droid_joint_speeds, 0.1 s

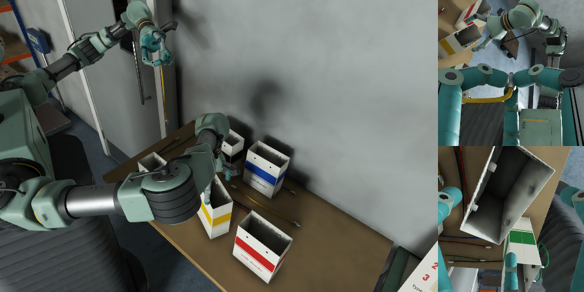R joints 113 38 -116 95 -100 92 27, 525 -224 1087, 0 0 -100, -100 6 0, 122, tips 0 -69 147, 60 35 146, -59 34 147. L joints 90 43 -55 87 -70 84 -59, 515 89 1372, -1 -94 -34, 8 -34 94, 7, tips 0 11 132, 10 -6 131, -10 -5 131. Torso joints 450. Base. Camera 227 -730 1801, 40 62 -68, 87 -49 6

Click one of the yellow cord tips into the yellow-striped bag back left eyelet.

[-0.22, 0.02, -0.01, 0.04, -0.11, -0.20, 0.15, 0.14, 0.000, 0.000, 0.000, 0.000, 0.000, 0.000, 0.000, 0.000, 0.000, 0.00, 0.00, 0.00, 0.00, 0.00, 0.00, 0.00, 0.96, 0.000, 0.000, 0.000, 0.000, 0.000, 0.000, 0.000, 0.000, 0.000, 0.000, 0.000, 0.000, 0.00]
